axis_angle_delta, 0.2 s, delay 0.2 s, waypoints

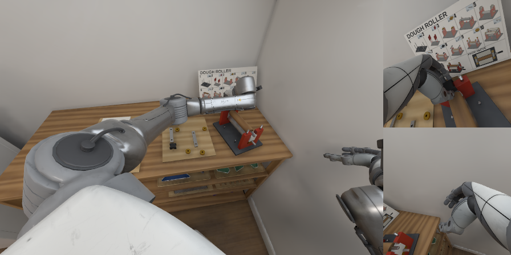R 587 -187 308, 50 50 -70, 70 -71 -1, 50, tips 13 18 134, 25 84 135, 6 84 136, -11 84 132. L 810 250 154, 11 -7 -99, -54 -84 0, 28, tips 15 -29 134, 25 -72 135, 6 -72 135, -11 -69 132. Base. Head 36 47. Camera 120 47 689, 55 40 -73, 59 -81 0

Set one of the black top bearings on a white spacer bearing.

right position: 0.1 0.0 0.0; rotation: 0.07 -0.42 0.90 0.2; gripper: 5.0; thumb: 0.0 0.0 0.0; index: 0.0 0.0 0.0; middle: 0.0 -0.1 0.0; ring: 0.0 0.0 0.0
left position: -0.1 0.0 1.3; rotation: 0.16 -0.14 0.98 0.4; gripper: 3.6; thumb: -0.1 0.5 0.0; index: 0.0 -0.3 0.0; middle: 0.0 -0.3 0.0; ring: 0.0 -0.4 0.0
base: 0.0 0.0 0.0
head: -0.1 0.0
